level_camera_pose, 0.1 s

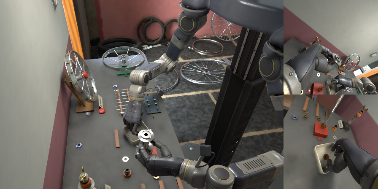R -21 762 661, 3 100 -1, -29 0 -96, 18, tips 17 24 107, 17 70 108, 7 43 74, -10 40 65, -21 39 59. L 14 559 432, -42 12 90, 90 0 43, 16, tips 15 -30 125, 24 -61 126, 6 -62 125, -10 -43 56, -22 -42 51. Base. Camera 1617, 0 64 77, 100 0 0
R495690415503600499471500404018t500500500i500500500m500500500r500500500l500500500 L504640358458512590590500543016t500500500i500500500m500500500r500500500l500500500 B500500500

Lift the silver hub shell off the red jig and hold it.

R495689415504600499471500404021t500498500i499502500m500501500r500500501 L503640358458512590590500543001t503480494i498510497m499509496
